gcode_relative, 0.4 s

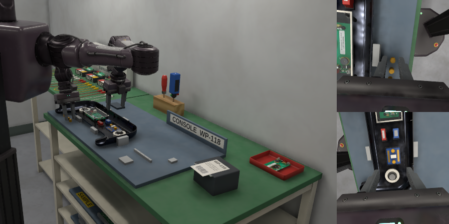R 333 -301 145, 10 14 -98, 81 -58 0, 62. L 366 -43 37, -15 -21 -97, -81 58 0, 26. Base. Camera -1024 -943 664, 90 26 -34, 29 -95 4

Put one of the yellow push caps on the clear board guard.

T2 G91 G1 X-0.5 Y0.1 Z-5.7
